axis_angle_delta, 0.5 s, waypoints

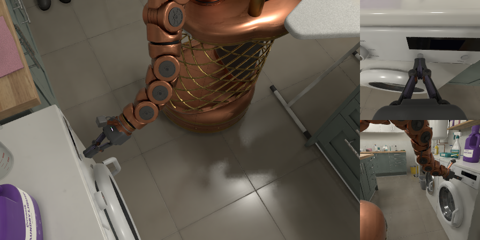R 678 419 758, 91 8 -41, 9 -100 0, 0. Camera 592 853 1673, -20 -40 -89, -89 45 0

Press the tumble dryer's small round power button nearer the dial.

position: 1.5 0.1 0.1; rotation: -0.03 -1.00 0.02 0.3; gripper: 0.0
